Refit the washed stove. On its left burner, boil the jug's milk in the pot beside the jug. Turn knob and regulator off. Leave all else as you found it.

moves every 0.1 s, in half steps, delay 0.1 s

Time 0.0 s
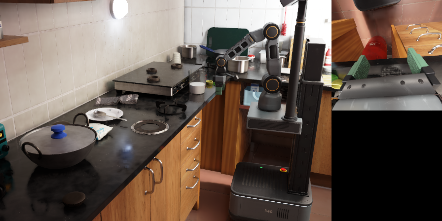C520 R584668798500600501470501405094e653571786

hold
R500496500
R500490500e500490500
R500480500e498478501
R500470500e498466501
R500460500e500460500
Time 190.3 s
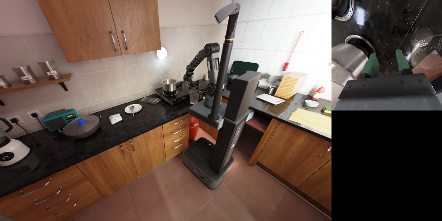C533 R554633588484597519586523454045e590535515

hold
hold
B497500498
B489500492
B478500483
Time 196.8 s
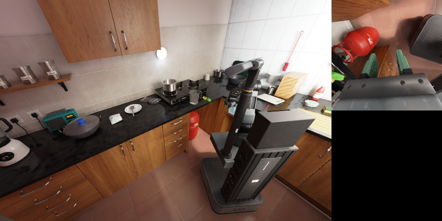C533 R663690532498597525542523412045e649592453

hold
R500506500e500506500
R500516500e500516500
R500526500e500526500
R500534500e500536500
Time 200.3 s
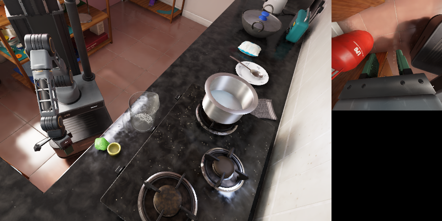C554 R406748356513597479423523560045e384649433

R498450508498498501500
R521446492486490504500
R550460474473480509500
R576476463463474508500
R592492459460472502500
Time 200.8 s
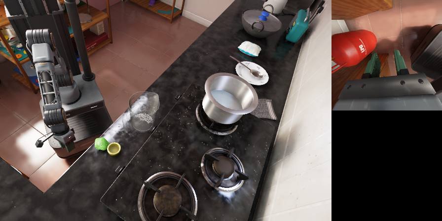C554 R413737353511594467417527548031e384647439

R601504458460472495500
R603506462461472488500
R605506465461474481500
R606504467460474475500
R605502470458476471500
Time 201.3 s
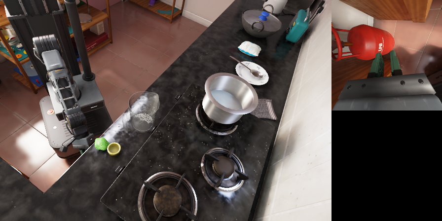C554 R441737342531574440412547512019e391650433

R602498473456476468500
R603492475454474469500
R603482475452470470500
R601472474451466475500
R600468473452462481500
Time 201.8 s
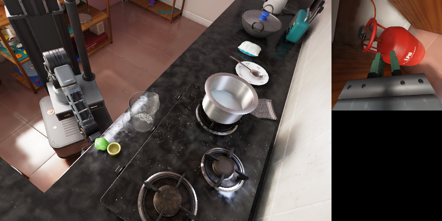C554 R469735335563533430431564467019e402658422

R598472474458460487500
R589480474466466489500
R571488475478478494500
R545496481489490497500
R521498488
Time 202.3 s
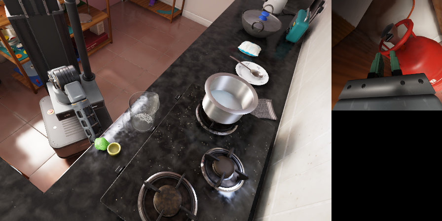C554 R493729328583507445451554432019e412672410

hold
R499498498500500500500
hold
hold
hold
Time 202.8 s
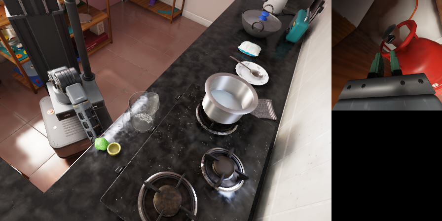C554 R494729327584506446452554431019e414674409

hold
R507502492517502493500
R514504485535504484500
R520504479548506479500
R524504474557508474500
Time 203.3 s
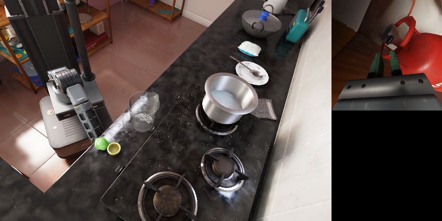C554 R496729325583509445455568443019e414675408

R526504473561510474500
R524504474561508474500
R525504476560508472500
R525506476557508474500
R526504478543506482500
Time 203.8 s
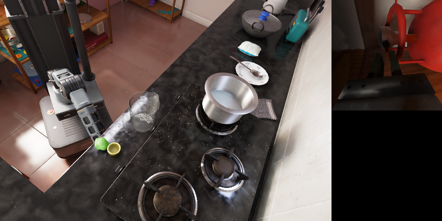C554 R504730317582519447474596493019e417682405

R526506478528504488500
R528506481
R529506483503502498500
R528506484
R523506484500500500497
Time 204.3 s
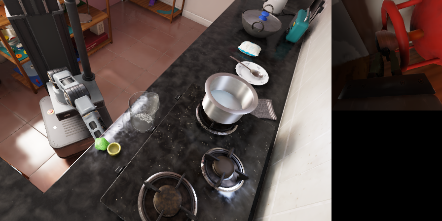C554 R511732312582522448481598512019e422691402

R513504490
R502502496500500500497
R500498500500500500497
R500500500500500500497
hold
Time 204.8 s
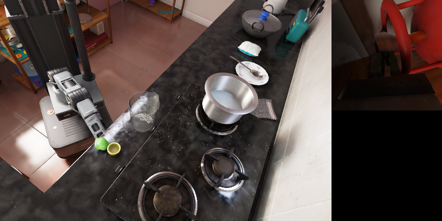C554 R514733310582522448481598512013e423697400

R500500500500500500497
hold
R500498500500500500497
hold
R500500500502500499500
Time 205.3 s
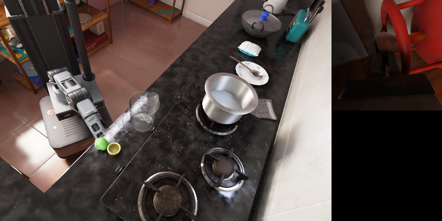C554 R514733310582522448481598511011e423697401

hold
hold
R500500500473492518500
R500500500444486535500
R502500499433482543500
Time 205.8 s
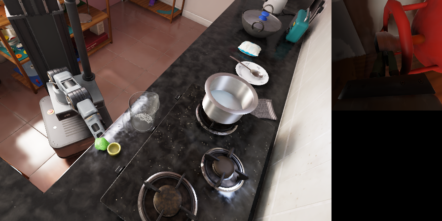C554 R514733310583521448472596496011e423697400

R502500499431482544500
R502500499429482545500
R502500499429482545500
R503500498429480545500
R503500498429480545500
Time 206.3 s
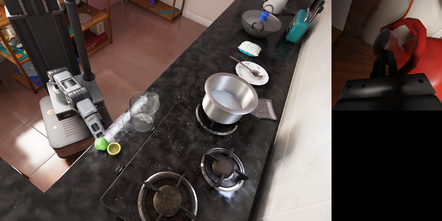C554 R513733310582522448446555437010e423696401

R502500499429482545497
R502500499435484540500
R501500497459490526500
R501502497485496511500
hold
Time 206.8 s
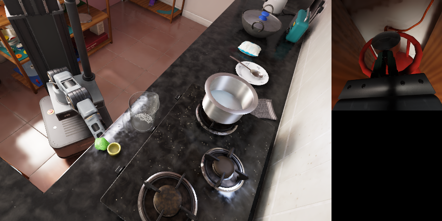C554 R514733310583522448447499415009e423697401

hold
R499502498498500501500
hold
hold
R499502498498500501510
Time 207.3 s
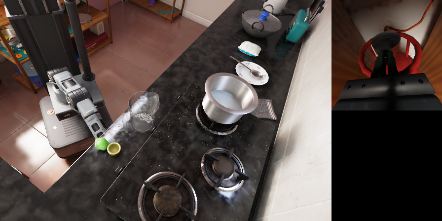C554 R514733310582522448447499415009e423697401

hold
hold
hold
hold
R503498501500498500500
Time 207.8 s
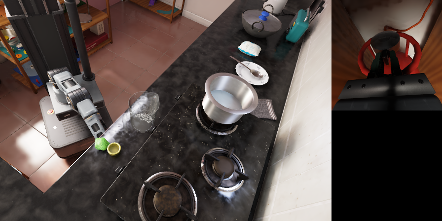C554 R513733310582522447446498416019e423697400

hold
R500500500
hold
hold
hold
